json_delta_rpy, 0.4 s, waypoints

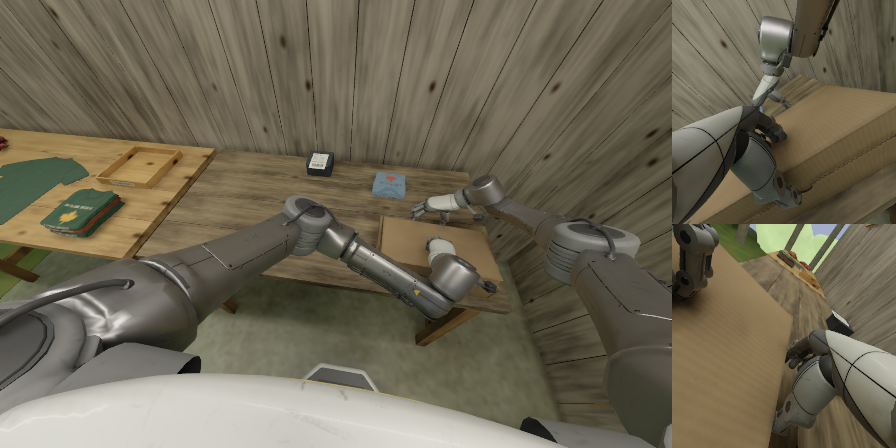R 714 -256 56, 0 5 -100, 18 98 5, 82, tips 11 2 134, 26 100 136, 7 100 135, -12 100 132. L 507 -250 113, 14 -10 -98, -99 7 -15, 81, tips 11 -5 134, 25 -99 135, 6 -105 135, -11 -101 131. Base. Head 9 52. Camera 132 9 736, 61 9 -79, 15 -99 0

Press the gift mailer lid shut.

{"right": {"position": {"x": -0.1, "y": -0.3, "z": -0.1}, "rotation": {"roll": 0.0, "pitch": -0.1, "yaw": 0.0}, "grip": 0.78, "thumb": {"thumb_x": 0.3, "thumb_y": 0.2, "thumb_z": 0.1}, "index": {"index_x": -1.0, "index_y": -0.6, "index_z": -0.2}, "middle": {"middle_x": 0.0, "middle_y": 0.2, "middle_z": 0.0}, "ring": {"ring_x": 0.0, "ring_y": 0.2, "ring_z": 0.0}}, "left": {"position": {"x": -11.2, "y": 0.1, "z": -2.2}, "rotation": {"roll": 0.3, "pitch": 5.0, "yaw": 0.0}, "grip": 0.81, "thumb": {"thumb_x": -1.0, "thumb_y": 5.0, "thumb_z": -1.0}, "index": {"index_x": 0.0, "index_y": -2.0, "index_z": 0.0}, "middle": {"middle_x": 0.2, "middle_y": 4.2, "middle_z": 0.6}, "ring": {"ring_x": 0.0, "ring_y": -2.3, "ring_z": 0.0}}, "base": {"forward": 0.1, "left": 0.1, "turn_left": 0.0}}
